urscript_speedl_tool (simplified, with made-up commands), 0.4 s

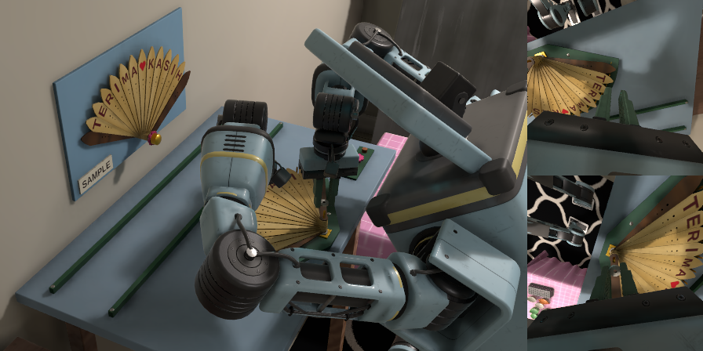R 150 809 1089, 0 100 0, -98 0 -18, 18. L -14 756 958, 0 100 1, -82 1 -58, 14. Base. Camera 1700, 2 57 82, 100 -3 0

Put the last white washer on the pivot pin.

right: speedl(in_tool([0.020, 0.001, 0.012, 0.00, 0.00, 0.00]), a=5)
right: rq_move(230)
left: speedl(in_tool([0.000, 0.000, 0.000, 0.00, 0.00, 0.00]), a=5)
left: rq_move(221)
set_base([0.000, 0.000, 0.000])
